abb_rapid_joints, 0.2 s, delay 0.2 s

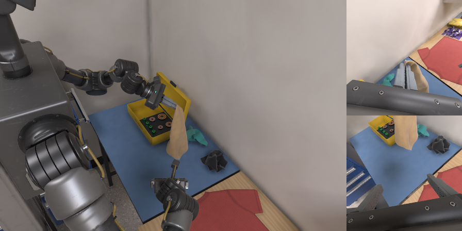R joints 12 46 -35 122 -50 -28 54, 407 -167 217, 36 61 -71, 86 -50 0, 110. L joints 40 22 -39 122 -64 -58 66, 556 47 397, 70 -50 -51, -70 -61 -37, 2. Torso joints 931. Base. Camera 88 -672 1072, 41 64 -65, 85 -52 3
T_ROB_R: MoveAbsJ [11.9,45.8,-35.1,122.4,-50.5,-28.1,53.6], vmax, fine, tool0;
T_ROB_R: g_MoveTo 110.0;
T_ROB_L: MoveAbsJ [40.3,22.3,-39.2,122.4,-63.8,-58.1,65.6], vmax, fine, tool0;
T_ROB_L: g_MoveTo 1.9;
Set_torso [930.5];
Set_base [0.0,0.0,0.0];

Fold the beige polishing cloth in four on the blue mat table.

T_ROB_L: MoveAbsJ [40.1,22.4,-38.8,122.7,-63.2,-57.9,65.4], vmax, fine, tool0;
T_ROB_L: g_MoveTo 2.4;
Set_base [0.1,0.0,0.0];
